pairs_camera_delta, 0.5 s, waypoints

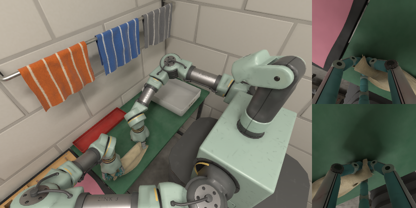R -73 211 902, 7 65 76, 99 7 -15, 4, tips 0 -10 143, 8 4 143, -9 6 143. L -197 330 791, -2 73 68, -37 -64 68, 5, tips 0 11 143, 9 -5 143, -9 -5 143. Base. Camera 1625, -3 -70 -72

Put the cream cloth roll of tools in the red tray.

R: position x=-1 y=-7 z=-9 rotation rx=-0.3 ry=+0.6 rz=-0.1 grip=+22 thumb thumb_x=+0 thumb_y=+24 thumb_z=-17 index index_x=-30 index_y=-16 index_z=-27 middle middle_x=+30 middle_y=-18 middle_z=-27 | L: position x=+1 y=-8 z=-8 rotation rx=+0.1 ry=+0.0 rz=-0.2 grip=+17 thumb thumb_x=+0 thumb_y=-24 thumb_z=-15 index index_x=-30 index_y=+17 index_z=-26 middle middle_x=+29 middle_y=+17 middle_z=-25 | base forward=+0 left=+0 turn_left=+0.0
